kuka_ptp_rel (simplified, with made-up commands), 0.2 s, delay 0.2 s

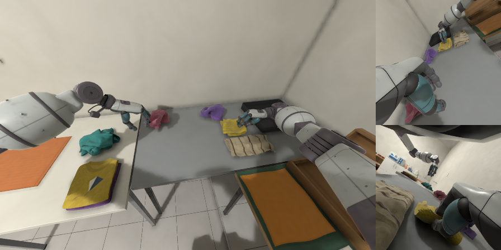R joints 83 44 -53 27 140 -98 -108, 778 -482 839, 9 61 -79, 11 78 62, 3, tips 22 40 153, 30 63 155, 7 64 156. L joints 94 52 -68 101 97 -58 -30, 729 147 976, 3 -8 -100, -33 94 -9, 36, tips 21 -30 153, 30 -86 155, 6 -86 155. Torso joints 451. Base. Head -10 42. Camera 213 -15 1414, 73 -13 -67, -17 -98 0

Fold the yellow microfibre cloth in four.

R: GRIP(16.6)
R: SET_thumb({thumb_x -2.2, thumb_y -29.2, thumb_z 8.8})
R: SET_index({index_x 0.5, index_y 29.9, index_z 7.3})
R: SET_middle({middle_x -0.7, middle_y 21.6, middle_z 5.2})
